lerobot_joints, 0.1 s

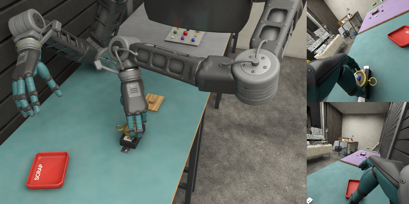R joints -1 16 22 131 55 -82 4, 467 -273 166, 19 50 -84, 95 10 28, 96, tips 15 -12 123, 21 106 124, 4 106 125, -13 107 122. L joints 70 -1 -98 103 44 -115 136, 369 -85 45, 0 0 -100, -82 -58 0, 53, tips 17 -13 125, 23 -81 125, 5 -81 125, -10 -43 56. Torso joints 390. Base. Camera 956 187 660, -73 -26 -63, -33 94 0
{"right_j1.pos": -1.3, "right_j2.pos": 16.3, "right_j3.pos": 21.7, "right_j4.pos": 130.5, "right_j5.pos": 55.3, "right_j6.pos": -82.0, "right_j7.pos": 4.3, "right_grip.pos": 100, "right_thumb_x.pos": 14.9, "right_thumb_y.pos": -12.0, "right_thumb_z.pos": 123.1, "right_index_x.pos": 21.1, "right_index_y.pos": 105.6, "right_index_z.pos": 124.2, "right_middle_x.pos": 3.9, "right_middle_y.pos": 106.3, "right_middle_z.pos": 125.3, "right_ring_x.pos": -12.6, "right_ring_y.pos": 106.7, "right_ring_z.pos": 121.6, "left_j1.pos": 70.1, "left_j2.pos": -1.1, "left_j3.pos": -98.2, "left_j4.pos": 102.6, "left_j5.pos": 44.3, "left_j6.pos": -115.4, "left_j7.pos": 135.8, "left_grip.pos": 55, "left_thumb_x.pos": 16.6, "left_thumb_y.pos": -12.8, "left_thumb_z.pos": 124.6, "left_index_x.pos": 23.4, "left_index_y.pos": -80.9, "left_index_z.pos": 125.4, "left_middle_x.pos": 5.5, "left_middle_y.pos": -80.7, "left_middle_z.pos": 124.9, "left_ring_x.pos": -10.1, "left_ring_y.pos": -42.7, "left_ring_z.pos": 56.3, "t1.pos": 389.5, "forward.pos": 0.0, "left.pos": 0.0, "turn_left.pos": 0.0}

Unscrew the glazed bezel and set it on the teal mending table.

{"right_j1.pos": -1.3, "right_j2.pos": 16.3, "right_j3.pos": 21.7, "right_j4.pos": 130.5, "right_j5.pos": 55.3, "right_j6.pos": -81.9, "right_j7.pos": 4.3, "right_grip.pos": 100, "right_thumb_x.pos": 14.9, "right_thumb_y.pos": -12.0, "right_thumb_z.pos": 123.1, "right_index_x.pos": 21.1, "right_index_y.pos": 105.6, "right_index_z.pos": 124.3, "right_middle_x.pos": 3.9, "right_middle_y.pos": 106.3, "right_middle_z.pos": 125.3, "right_ring_x.pos": -12.6, "right_ring_y.pos": 106.7, "right_ring_z.pos": 121.6, "left_j1.pos": 70.1, "left_j2.pos": -1.1, "left_j3.pos": -98.2, "left_j4.pos": 102.7, "left_j5.pos": 44.3, "left_j6.pos": -115.4, "left_j7.pos": 135.8, "left_grip.pos": 59, "left_thumb_x.pos": 15.6, "left_thumb_y.pos": -10.8, "left_thumb_z.pos": 124.6, "left_index_x.pos": 23.3, "left_index_y.pos": -82.5, "left_index_z.pos": 125.4, "left_middle_x.pos": 6.5, "left_middle_y.pos": -81.7, "left_middle_z.pos": 124.9, "left_ring_x.pos": -10.1, "left_ring_y.pos": -39.7, "left_ring_z.pos": 63.3, "t1.pos": 389.5, "forward.pos": 0.0, "left.pos": 0.0, "turn_left.pos": 0.0}
